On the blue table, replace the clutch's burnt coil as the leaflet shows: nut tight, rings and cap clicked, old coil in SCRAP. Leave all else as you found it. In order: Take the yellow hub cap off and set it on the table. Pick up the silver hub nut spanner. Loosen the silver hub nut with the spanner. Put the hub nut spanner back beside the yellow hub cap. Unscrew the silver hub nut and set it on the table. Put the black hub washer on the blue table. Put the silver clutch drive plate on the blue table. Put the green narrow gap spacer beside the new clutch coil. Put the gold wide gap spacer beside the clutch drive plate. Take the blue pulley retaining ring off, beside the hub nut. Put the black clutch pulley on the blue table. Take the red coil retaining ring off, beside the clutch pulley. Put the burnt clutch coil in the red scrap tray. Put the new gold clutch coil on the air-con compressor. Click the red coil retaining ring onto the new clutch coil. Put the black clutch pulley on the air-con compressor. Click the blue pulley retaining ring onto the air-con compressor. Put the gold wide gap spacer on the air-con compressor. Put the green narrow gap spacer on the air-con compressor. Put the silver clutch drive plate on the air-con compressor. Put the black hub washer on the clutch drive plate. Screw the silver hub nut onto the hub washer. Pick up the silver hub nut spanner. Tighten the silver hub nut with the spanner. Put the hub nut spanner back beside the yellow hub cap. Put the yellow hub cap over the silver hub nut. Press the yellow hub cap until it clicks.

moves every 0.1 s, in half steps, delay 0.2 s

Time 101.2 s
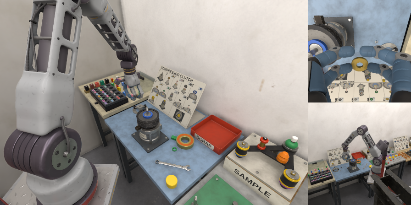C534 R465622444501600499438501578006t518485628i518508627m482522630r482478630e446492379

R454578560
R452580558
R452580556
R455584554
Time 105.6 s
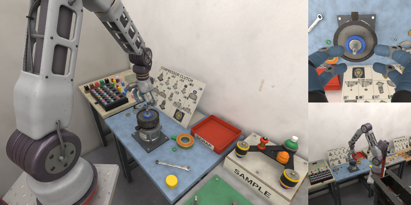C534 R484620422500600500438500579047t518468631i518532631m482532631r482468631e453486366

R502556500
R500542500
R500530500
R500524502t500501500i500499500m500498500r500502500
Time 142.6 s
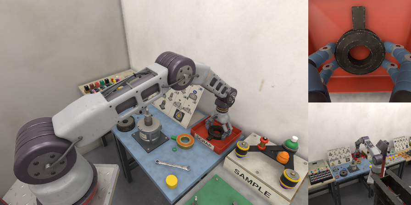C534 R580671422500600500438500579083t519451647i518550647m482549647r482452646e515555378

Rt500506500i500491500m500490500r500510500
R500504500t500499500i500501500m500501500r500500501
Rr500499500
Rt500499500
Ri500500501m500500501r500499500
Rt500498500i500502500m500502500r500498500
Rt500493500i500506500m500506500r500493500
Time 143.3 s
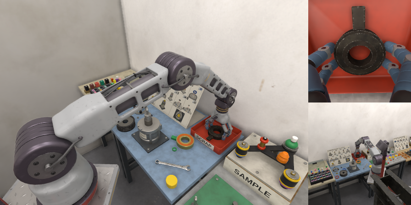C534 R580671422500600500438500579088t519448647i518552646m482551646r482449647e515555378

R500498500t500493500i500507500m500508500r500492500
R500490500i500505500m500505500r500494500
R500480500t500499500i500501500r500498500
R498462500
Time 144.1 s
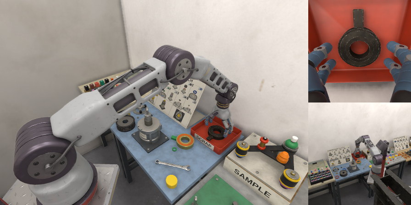C534 R580662422500600500439500579101t519441647i518559647m482558647r482442647e514549377

R413472475500532502500
R396488470500534502500
R390496468500536502500
R390502466500536502500
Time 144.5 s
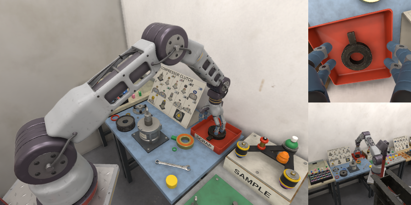C534 R566654418500600500456500590101t519441647i518559647m482558647r482442647e507532375

R392506469500532502500
R408516472498528500500
R429528478498524500500
R458534488500514502500
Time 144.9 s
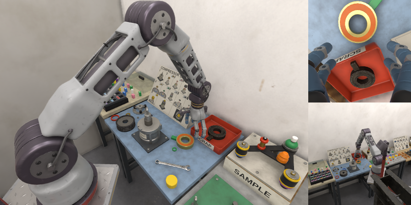C534 R543654411500600501479499598101t519441647i518559647m482558647r482442647e498518374

R481530494
R494518499
hold
hold
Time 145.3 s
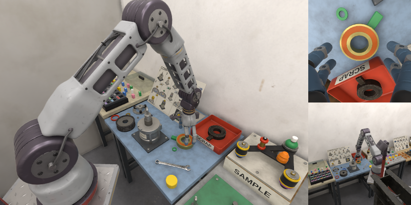C534 R535661409500600500488500599101t519441647i518559647m482558647r482442647e496517375

hold
R498508500
R496518499
R494530499
R494536499
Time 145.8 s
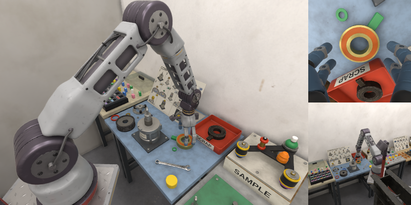C534 R534662409500600500487500599101t519441647i518559647m482558647r482442647e496518376

R496534499
R498528500
R500520500
R500516500t500503500i500499500m500499500r500501500
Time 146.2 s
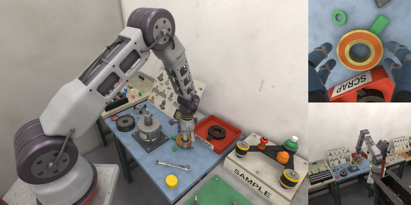C534 R533669408500600500487500599101t519441647i518559647m482558647r482442647e498522378

Rt500506500i500496500m500495500r500504500
R500504500i500496500r500504500
Ri500496500m500495500r500505500
Ri500495500m500495500r500505500
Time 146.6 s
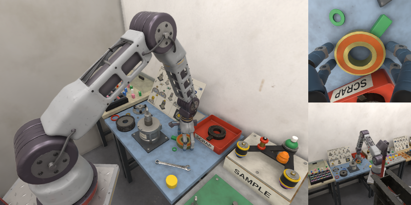C534 R533671408500600500487500599095t519445647i518557647m482555647r482444647e499525379

Rt500501500m500495500r500505500
Rt500502500i500495500m500501500r500505500
Rt500503500i500495500m500501500r500501500
Rt500503500i500501500r500499500
Rt499500500i500498500m500498500r500502500
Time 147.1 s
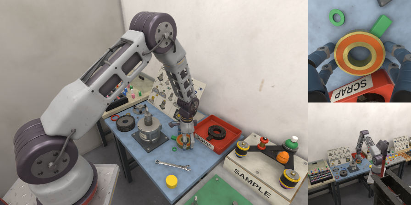C534 R533672408500600500487500599086t519448647i518551647m482553647r482449647e499525379

Rt500509500i500484500m500484500r500516500
Rt500519499i500470497m500470498r500530497
Rt500525498i500462494m500463495r500538494
R500498500
R500492500
R500480500
R502460500
R500438500
R496412501500490500500
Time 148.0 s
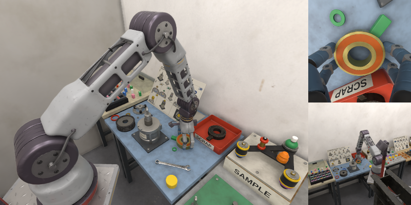C534 R533671408500600500487500599082t519451647i518549647m482549647r482451647e499524379

R493394503500482500500
R487386504500474500500
R481386504500470500500
R475384505500466500500
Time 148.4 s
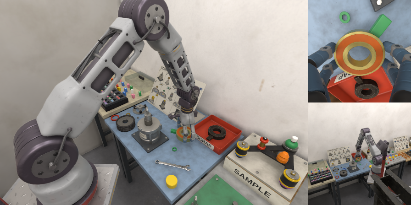C534 R533655409500600500481500598082t519451647i518549647m482549647r482451647e492512374

R470384506500462500500
R462390509500460500500
R449398512500458502500
R431416517500458502500
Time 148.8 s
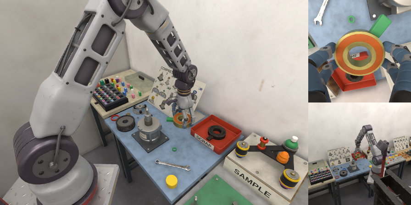C534 R528631410501600500458500591082t519451647i518549647m482549647r482451647e480498366

R412434522500458500500
R399460525500458500500
R395478526500458500500
R397494527500460502500
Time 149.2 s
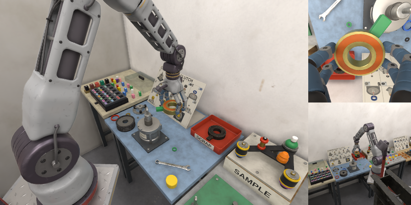C534 R514614413500600500432500574082t519451647i518549647m482549647r482451647e466487360

R404500524500462502500
R423510518500466502500
R445520512500468500500
R472538507500472500500
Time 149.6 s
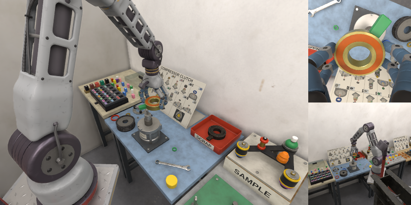C534 R493612419500600500414501551082t519451647i518549647m482549647r482451647e455484360

R491550504502478502500
R502546500502488502500
R502532498500496500500
R500514498
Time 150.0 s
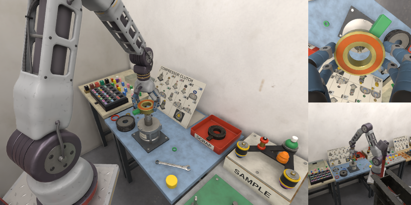C534 R485620420500600500405500532082t519451647i518549647m482549647r482451647e454486365

R500502500500500500500
hold
hold
R500500500
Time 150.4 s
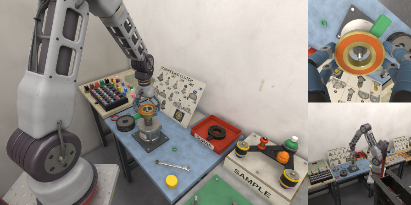C534 R485625420500600500405500530082t519451647i518549647m482549647r482451647e456488368

R498508502
R498516502
R500522500
R502526500
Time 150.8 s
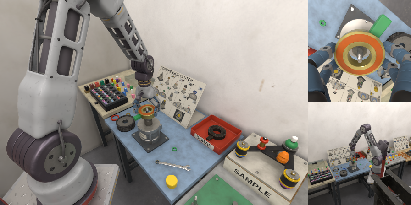C534 R485627420500600500405500530082t519451647i518549647m482549647r482451647e456488369

R500528498
R500526500
R500526500
R500526500
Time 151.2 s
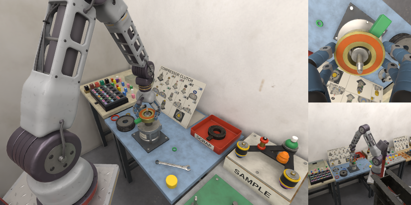C534 R485634420500600500405500530082t519451647i518549647m482549647r482451647e459491373

R500526500
R500526500
R500524500
R502518500
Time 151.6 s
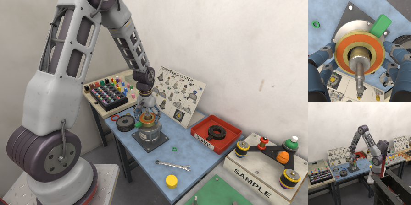C534 R485640420500600500405500530082t519451647i518549647m482549647r482451647e461495377

R502512500
hold
R500500500
hold
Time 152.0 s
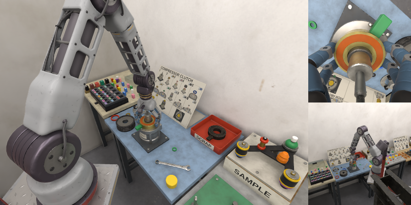C534 R485644420500600500405500530082t519451647i518549647m482549647r482451647e463498380

hold
R500504500t500512499i500481499m500482499r500519499
Rt501500500i500500501m500500501r500500501
R500502500t500499500i500501500m500501500r500499500
hold
Rt499500500i500500499m500500499r500500499
R500502500t500499500i500501500m500501500r500499500
Rt500495500i500504500m500504500r500495500
R500500500t500491499i500508500m500509500r500492500
R500492500t499493500i500506500m500506500r500494500
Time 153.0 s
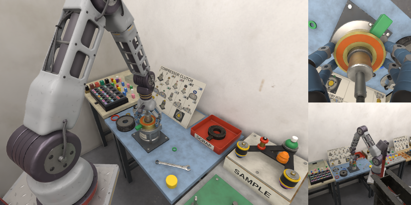C534 R485644420500600500405500530088t519448647i518553646m482553647r482448647e463498380

R500480500t499497500i500503500m500502500r500497500
R500462500t500501500
R498444500t500507500i500498500r500502500
R498422500500512500500t500510500i500494500m500495500r500505500
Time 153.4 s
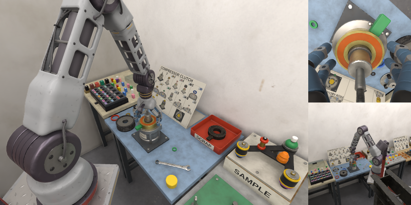C534 R485642420500600500405500530102t518440647i518559647m482559647r482441647e462497379

R500406500500528500500t500511500i500491500m500492500r500508500
R500408500500538500500i500490500m500490500r500510500
R498422502500544502500t500505500i500489498m500489499r500511498
R483444513500550502500t500503500i500489494m500489495r500512494
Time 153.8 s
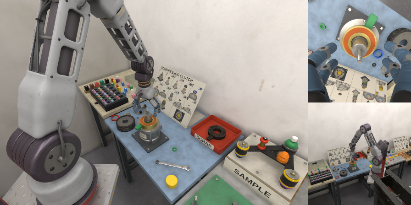C534 R485624420500600500409500542084t519452646i518552646m482553647r482447647e457489370

R466464526500554500500t500504498i500489490m500489491r500511490
R443484544498556500500t500505494i500495493m500494493r500506493
R428494557500560502500t500507492i500497495m500496494r500503495
R416502567500564502500
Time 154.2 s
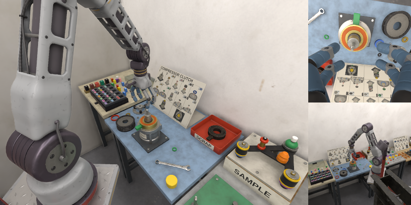C534 R480614424500600500430500572063t519457645i518537639m482538640r482463639e451484363

R411504568500566500500t500504497i500498499m500498499r500502499
R409518570500568500500t500506501i500489497m500490498r500511497
R411530568500568502500t500500499i500501500m500500499r500499500
R418546564500568502500t500502499i500496499m500496498r500504499
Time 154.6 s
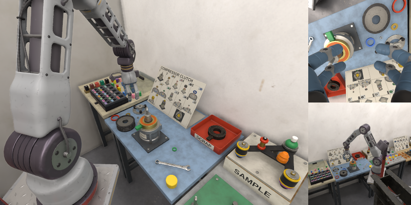C534 R462614438501600500470500595054t519464638i518535636m482535636r482465636e444486370

R425560559502568502500t500498497i500506501m500505500r500494501
R430574554502566500500
R435582551500562500500m500504501
R437584549502560500500
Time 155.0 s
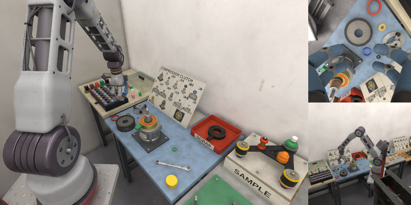C534 R445625451500600500518500598051t519465636i518533635m482533635r482467635e438493383

R440586547502558500500
R442586546502552500500
R449590543500546502500
R461584531500542502500
